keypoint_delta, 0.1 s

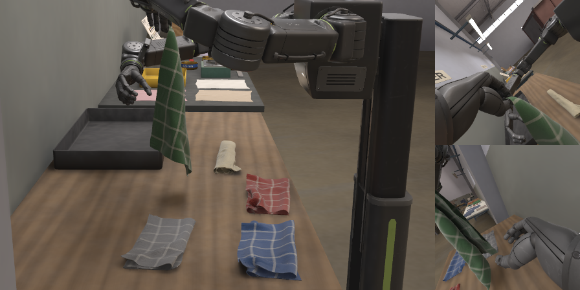R -199 315 1606, 62 48 -62, -71 0 -70, 34, tips 13 16 104, 17 63 105, 3 63 105, -11 64 103, -23 65 92. L -122 136 1499, 5 87 49, -8 49 -87, 0, tips 13 -39 101, 18 -47 105, 3 -47 104, -11 -43 102, -24 -45 92. Base. Camera 570, 0 27 96, 100 -1 0

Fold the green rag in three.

R493503491508497507504497498t500501500i500500500m500500500r500500500l500500500 L501500504509499500512499500t502490495i500509496m500503499r500500500l500500500 B500500500
